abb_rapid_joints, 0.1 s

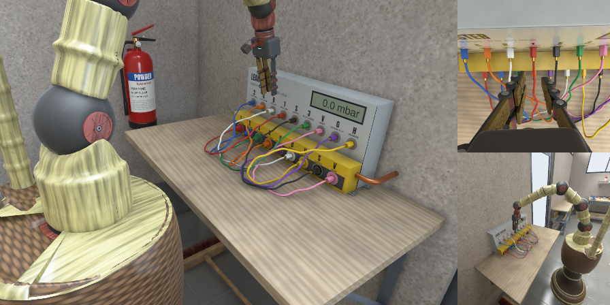R joints -9 24 20 73 -7 50 26, 756 89 254, 24 -6 -97, -23 -97 0, 28. Torso joints 253. Base. Camera -174 -527 527, 68 59 -43, 66 -75 4
MoveAbsJ [-8.9,23.6,19.6,73.3,-7.0,50.3,25.9], vmax, fine, tool0;
g_MoveTo 27.6;
Set_torso [252.5];
Set_base [0.0,0.0,0.0];

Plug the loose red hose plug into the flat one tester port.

MoveAbsJ [-10.9,15.8,20.7,79.2,-10.1,47.9,30.2], vmax, fine, tool0;
g_MoveTo 66.3;
Set_base [-0.2,0.0,0.0];
